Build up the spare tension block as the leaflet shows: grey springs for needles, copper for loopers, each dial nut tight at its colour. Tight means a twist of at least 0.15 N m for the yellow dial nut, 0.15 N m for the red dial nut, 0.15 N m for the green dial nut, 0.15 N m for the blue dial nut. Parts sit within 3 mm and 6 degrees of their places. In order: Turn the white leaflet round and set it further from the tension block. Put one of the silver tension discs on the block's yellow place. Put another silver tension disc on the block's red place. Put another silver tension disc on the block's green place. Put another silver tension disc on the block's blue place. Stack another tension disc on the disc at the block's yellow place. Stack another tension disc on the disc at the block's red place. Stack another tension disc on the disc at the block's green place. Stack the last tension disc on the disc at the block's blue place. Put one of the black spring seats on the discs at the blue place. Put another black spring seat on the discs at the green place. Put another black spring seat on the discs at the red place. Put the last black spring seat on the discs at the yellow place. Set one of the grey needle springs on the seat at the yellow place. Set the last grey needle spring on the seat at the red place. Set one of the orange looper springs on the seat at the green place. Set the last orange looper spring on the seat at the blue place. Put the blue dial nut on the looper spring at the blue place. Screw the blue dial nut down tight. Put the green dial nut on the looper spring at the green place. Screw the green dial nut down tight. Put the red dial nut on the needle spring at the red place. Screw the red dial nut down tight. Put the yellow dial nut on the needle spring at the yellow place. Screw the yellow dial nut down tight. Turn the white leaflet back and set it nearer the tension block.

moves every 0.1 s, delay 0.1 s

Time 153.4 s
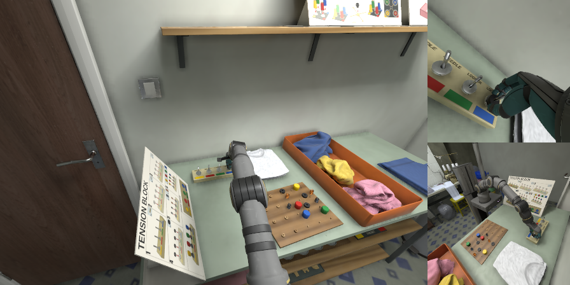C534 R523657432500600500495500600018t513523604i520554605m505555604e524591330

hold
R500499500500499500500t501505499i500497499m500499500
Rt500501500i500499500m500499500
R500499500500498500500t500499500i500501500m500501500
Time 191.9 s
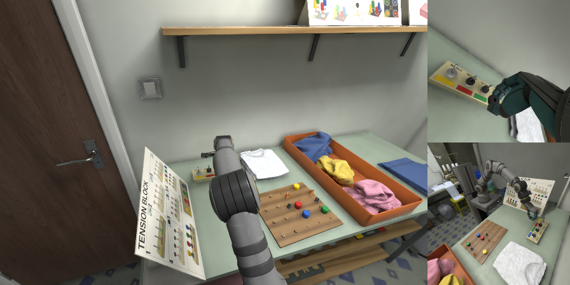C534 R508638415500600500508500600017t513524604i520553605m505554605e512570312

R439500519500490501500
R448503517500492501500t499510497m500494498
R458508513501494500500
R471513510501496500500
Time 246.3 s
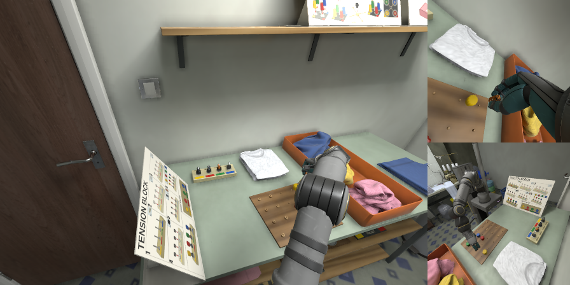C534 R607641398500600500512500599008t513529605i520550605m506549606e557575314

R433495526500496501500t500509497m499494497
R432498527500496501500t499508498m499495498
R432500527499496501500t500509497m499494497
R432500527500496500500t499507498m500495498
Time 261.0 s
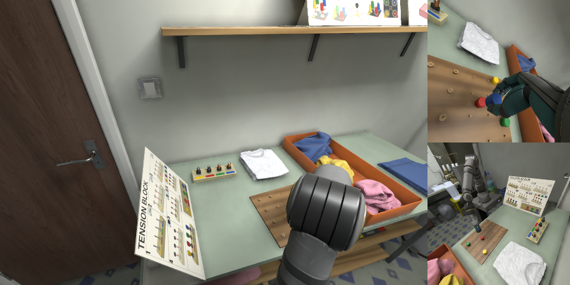C534 R590641373500600500529500596021t513523604i520557605m505557605e541556294

R449495546500483500500
R446498544500483500500
R445500542500483500500
R443500540500483500500
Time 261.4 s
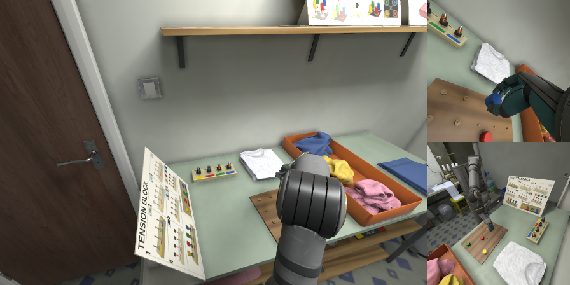C534 R574638387500600500510500599021t513523604i520557605m505557605e539558300

R442500538500483500500
R440500537501484501500
R439500535501484501500
R439500534501484500500
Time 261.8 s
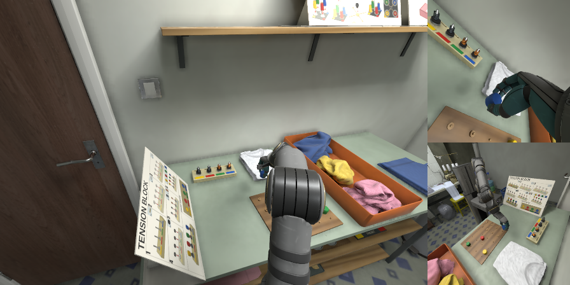C534 R555638400500600499491501600021t513523604i520557605m505557605e536562306

R439500533500483500500
R439499533500483500500
R440500531500484501500
R442500529501486501500
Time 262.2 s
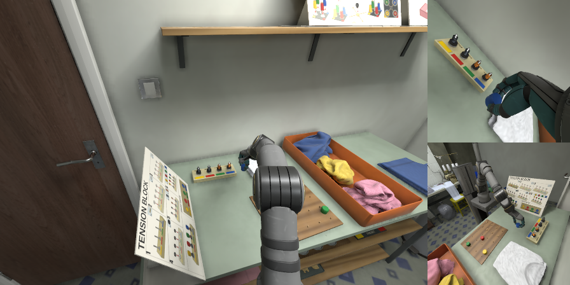C534 R538638410500600500475501597021t513523604i520557605m505557605e532567314

R446500526501489500500
R458500520501493500500
R474499512
hold
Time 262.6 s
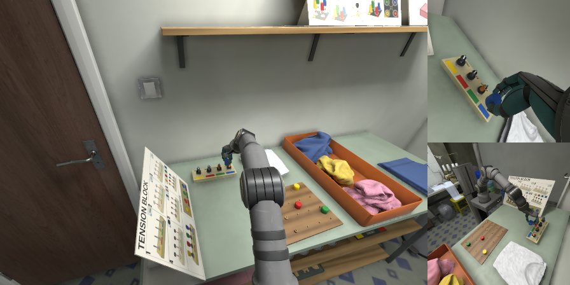C534 R519638420500600500461500592021t513523604i520557605m505557605e527575321

hold
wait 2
R501500500
hold
hold
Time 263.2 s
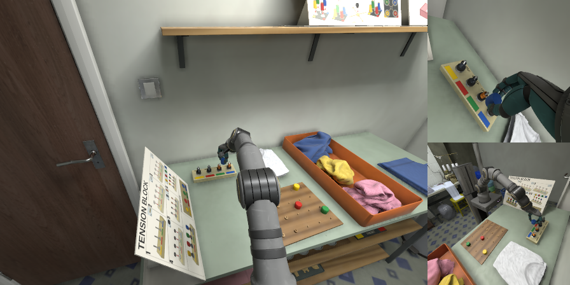C534 R515638422500600500459500591021t513523604i520557605m505557605e526577322

R502500500
hold
hold
hold
hold
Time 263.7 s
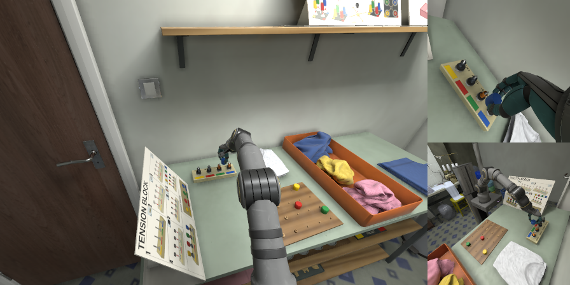C534 R515638422500600500459500591021t513523604i520557605m505557605e527577322

B502496501
B507485503
B514472506
B518465508
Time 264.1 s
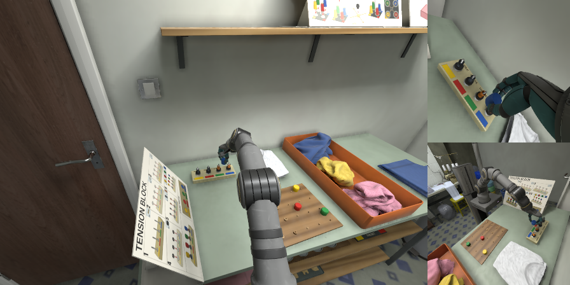C534 R516638422500600501459500591021t513523604i520557605m505557605e526576322

B516468507
B509480504
hold
hold
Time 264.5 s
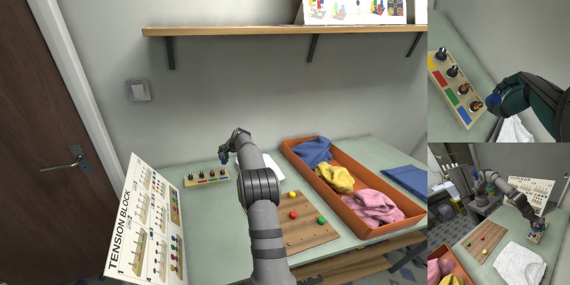C534 R515638422500600500459500591021t513523604i520557605m505557605e525577321

hold
hold
R501501500
R499506500
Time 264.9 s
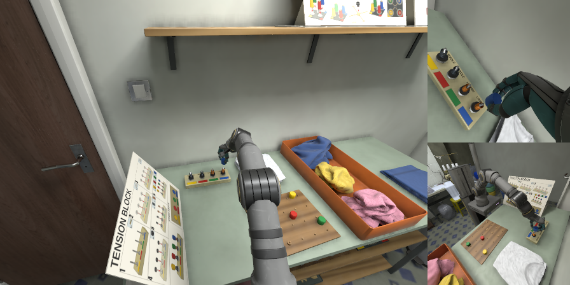C534 R515638422500600500459500591021t513523604i520557605m505557605e527577322

R499512501500499500500
R499512501
hold
hold
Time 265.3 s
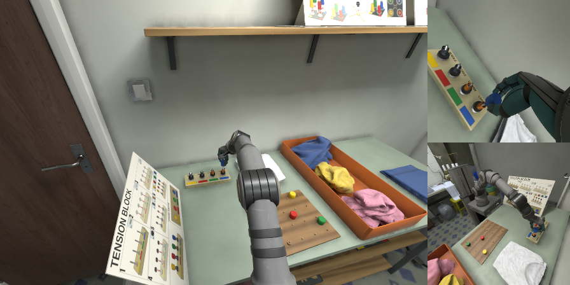C534 R515641422500600500458500591021t513523604i520557605m505557605e527578323

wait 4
R499499500
hold
hold
R500499500
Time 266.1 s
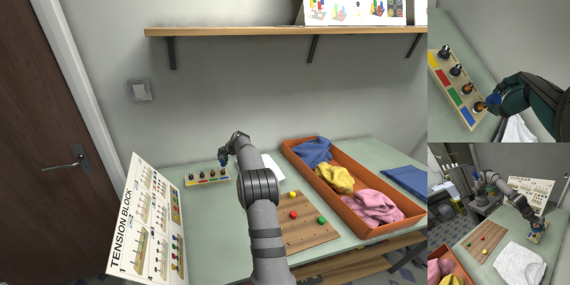C534 R514642422500600500458500591021t513523604i520557605m505557605e527578323

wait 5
R501501500
R501503499
R501505499m500493497
R501505499
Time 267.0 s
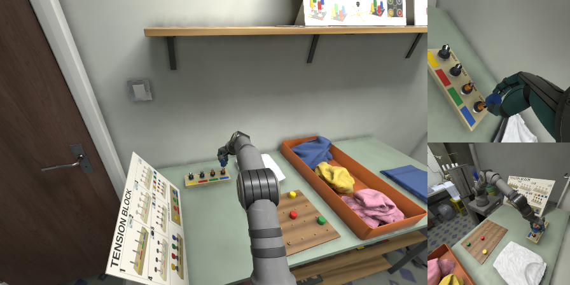C534 R515642422500600500458500591021t513523604i520557605m505557605e527578323

R500505499
R500504499
R500503499
R500502500
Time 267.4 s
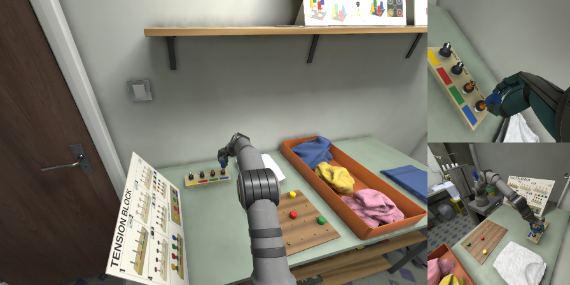C534 R515644422500600500458500591021t513523604i520556605m505557605e527578323

R500502500
hold
R501501501
R501501501
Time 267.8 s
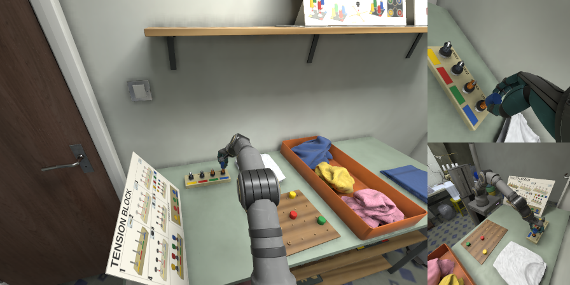C534 R515644422500600500458500591021t513523604i520556605m505557605e527578323

R501501501
R500502500
R500502500
R500503499
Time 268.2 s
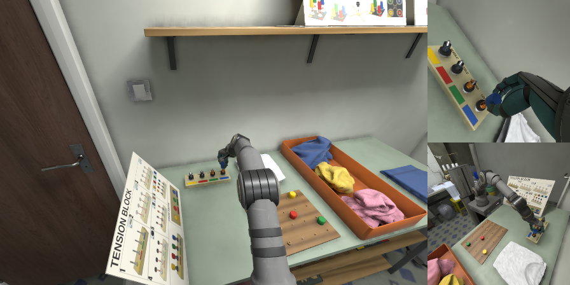C534 R515645422500600500458500591021t513523604i520556605m505557605e527578324

R500503499
R500503500
R500502500500502500500
R500501500500505500500
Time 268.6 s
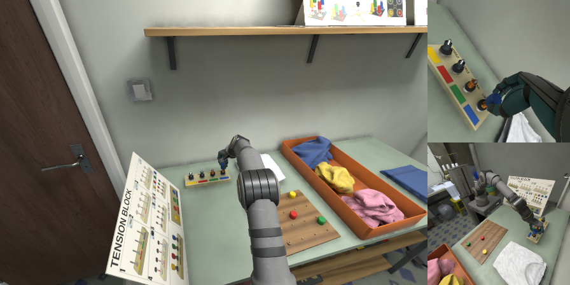C534 R515646422500600500458500591021t513523604i520556605m505557605e527578324

R500500500500511500500
R500500500500518500500
R500500500500528500500
R500500500500535500500
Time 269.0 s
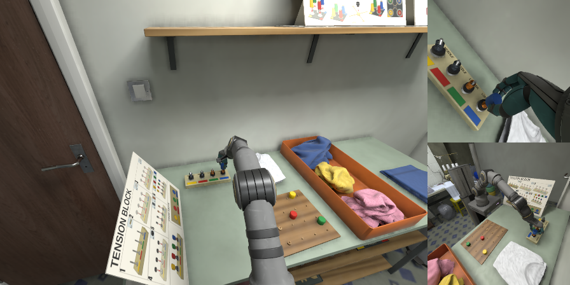C534 R514646422500600500468500595021t512523604i520556605m505557605e524578323

R500500500500539500500
R500500500500541500500
R500500500500542500500
R500500500500543500500
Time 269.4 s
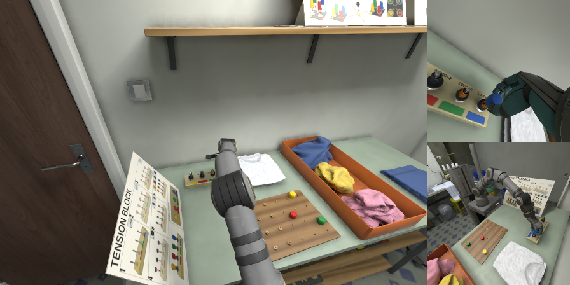C534 R515646422499600499514501599021t512523604i520557605m505557605e512578321

R499500500501544499500
R499499500500545499500
R499499501500547499500
R500500500500545499500
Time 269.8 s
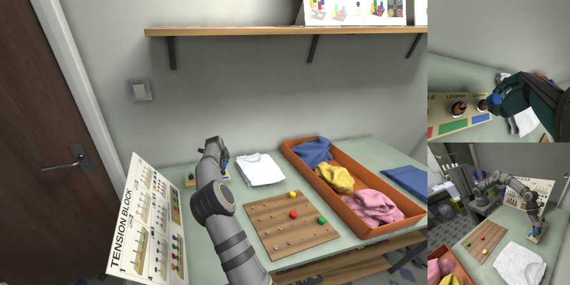C534 R514646422499600500559501580021t512523604i520557605m505557605e501588321

R500500500501533499500
R500500499t503512497m500493498
R500500499500507500500
hold
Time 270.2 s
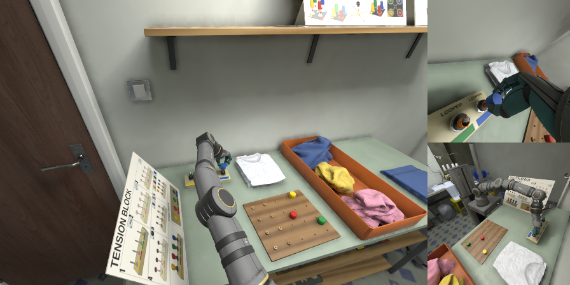C534 R514646422500600501583500555021t512523604i520556605m506557605e503600327

hold
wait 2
R501499500t501506499i500497500m500496499
R501498500500496500500t499500500i500499500m500499500
R501498501500481500500t500499500i500501500m500501500
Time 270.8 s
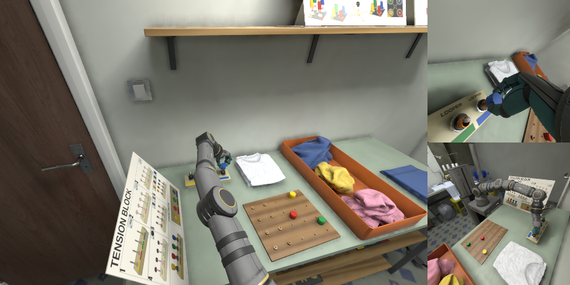C534 R514646422500600500584500554021t512523605i520557605m506558605e504600328

R501498500500465500500t500499500i500502500m500502500
R501499499500451500500t500499500i500503500m500503500
R502500498500442500500t500499500i500501500
R502501499500437500500m500500499
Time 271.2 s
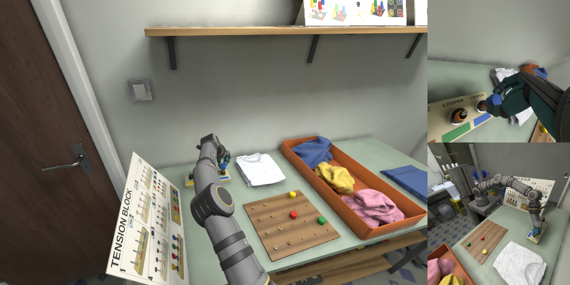C534 R515646423499600500563501577026t512521605i520559605m506560605e501591323

R501500499500435500500m500499500e554465500
R500498500501435500500t500498500
R500496501502435500500
R500495502502434501500
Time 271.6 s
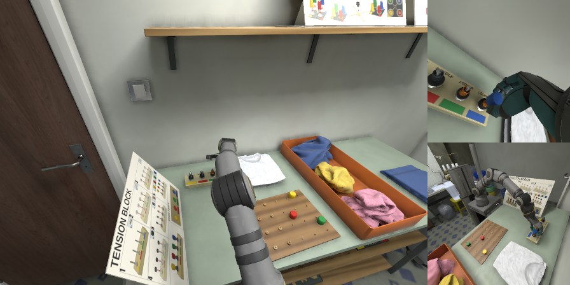C534 R515647422500600498506502600027t512520605i520559605m506560605e515578321

R501496502501434502500
R502497501501447502500i500501500
R504498500501467502500
R503498499500485502500
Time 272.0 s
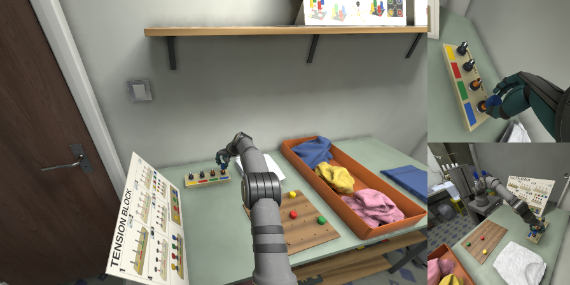C534 R514646422502600500432501573029t512518605i520559605m506560605e532586328

hold
hold
R501500500
hold
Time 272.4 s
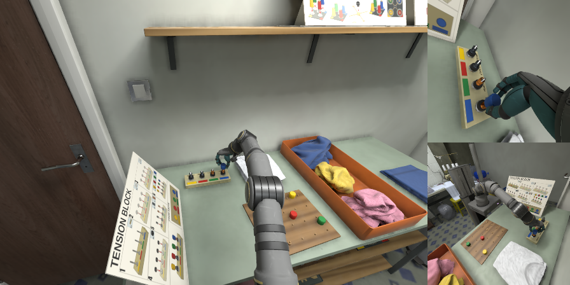C534 R514646422500600500423500564029t512518605i520560605m506560605e534590330

hold
R500500500500499500500t500505499i500497500m500497500
R500499500500498500500t500507499i500495500m500495500
R500499500500497500500t500506500m500495500
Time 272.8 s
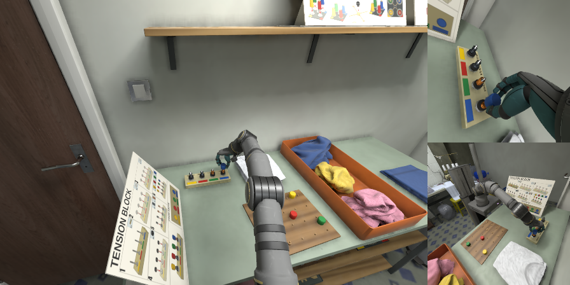C534 R515646422500600500423500564026t512520605i520559605m506558605e534590330

R500499500500497500500t500499500i500495500m500499500
R500500500500497500500t500503499i499499500m500498499
R500500500500501500500t501510497i499497499m500495498
R500500501500518500500t501517495i499494498m499493497
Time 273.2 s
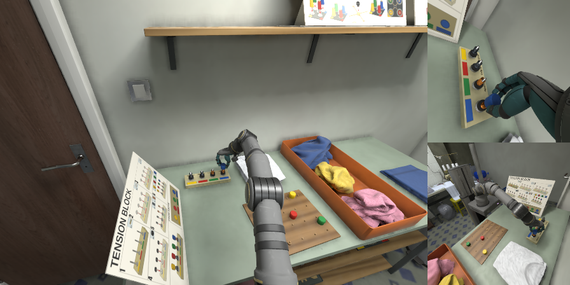C534 R515646422500600500421500561023t513521605i520556606m506557605e534592331

R500499500500538500500t501517495i499493498m499492497
R500499500500554500500
R500500499500562500500
R501500500501564500500
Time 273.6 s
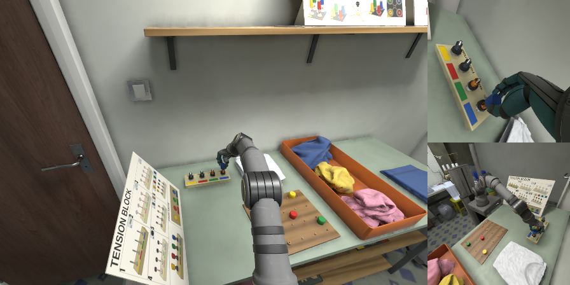C534 R514646423500600499451501587020t512522604i520555605m505556605e530582327

R501500500501564500500
R501499500501565499500e431519489
R501498500501565499500
R500498500501565498500
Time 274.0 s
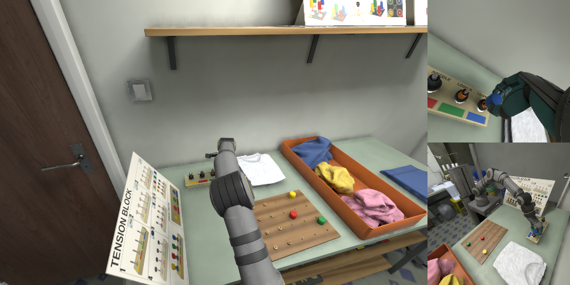C534 R515646422499600498521502598020t512523604i520556605m505556605e512579321

R500497501501564498500
R500498500501552498500
R500499499501532498500
hold
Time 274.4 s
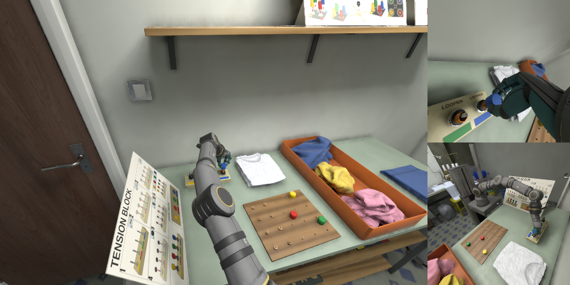C534 R515646423499600499577501564020t512523604i520555605m505556605e502595325

hold
hold
hold
R501499499500499500500t501510497i499495498m500494498
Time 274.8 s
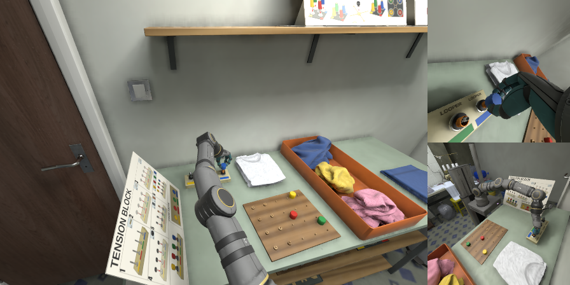C534 R515646422500600500582500558020t512523604i520556605m505556605e503599327

R501499500500495500500t500503500i500498500m500498500
R501499500500478501500t500499500i500501500m500501500
R501499500500460501500t500499500i500501500m500501500
R501500499500445500500t500499500i500502500m500502500
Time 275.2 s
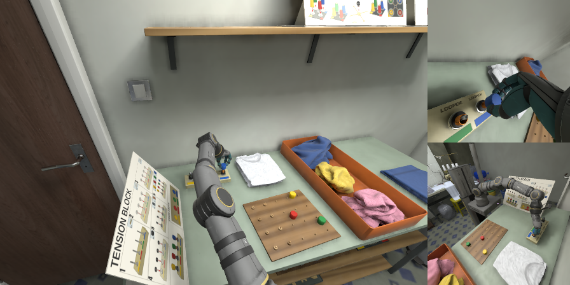C534 R515646423500600500574500567023t513521604i520556605m505557605e502597326

R501501498500439500500t499499500i500503500m500503500
R500501499500436500500m500502500
R500499500501436500500i500502500
R500497501502435500500t500499500
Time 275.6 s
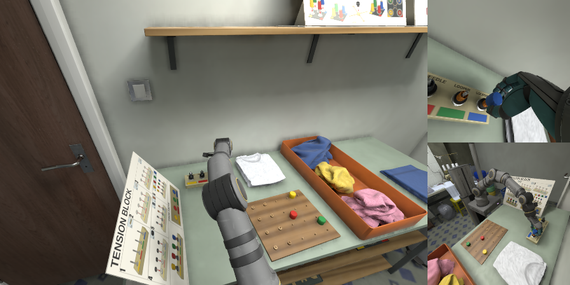C534 R515647422500600498515502599027t512520604i520559605m505560606e508581321

R500495501502435501500e560504516
R500494501502435501500
R501495502501439502500
R502497501501456502500
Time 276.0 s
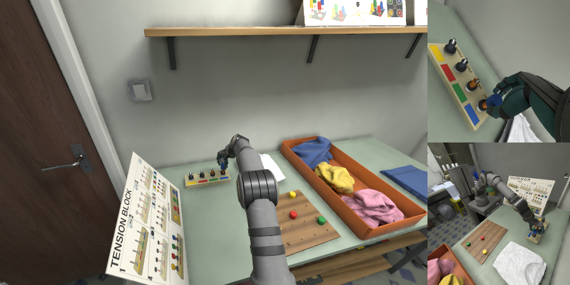C534 R514647422502600499446502584028t512519604i520560605m505560606e527580325

R503499500501475502500
hold
R501499500500497501500
hold
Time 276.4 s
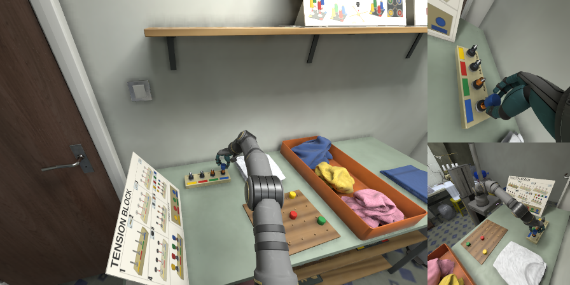C534 R514646422500600500423500564029t512518604i520560605m505560606e534589330

hold
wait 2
R500500499500499500500t500505500i500495500m501495500
R500500499500498500500
R500500500500497500500t500505500i500495500m500494500
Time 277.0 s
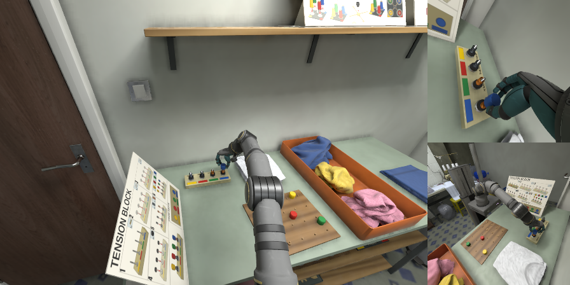C534 R515646423500600500423500564027t512519605i520559605m505559606e534590330

R500500500500497500500t500499500m500499500
R500500500500497500500t501507498i499497499m500496498
R501500500500501500500t501514496i499495498m500494497
R500500500500518500500t502518495i499493498m499492497
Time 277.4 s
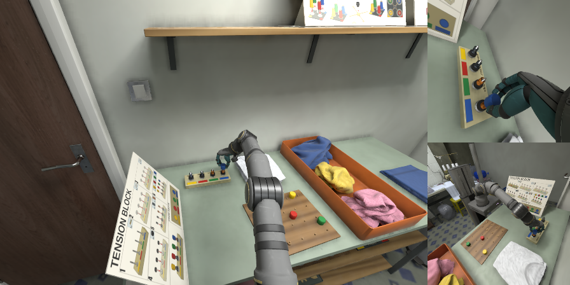C534 R514646422500600500421500561023t512520605i520555606m506556606e534591331

R500499500500538500500
R500499500500554500500
R500500499500561500500t501517495
R501500499500564500500
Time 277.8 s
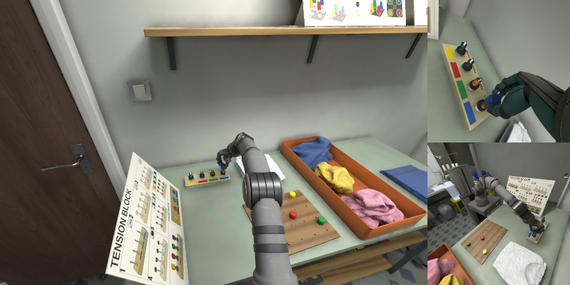C534 R514646423500600499444501583021t512522604i520555605m505555605e530582326

R501500500500564500500
R501499500501564500500
R500499500501565499500t502515496i498492498m500491497
R500498500501565498500
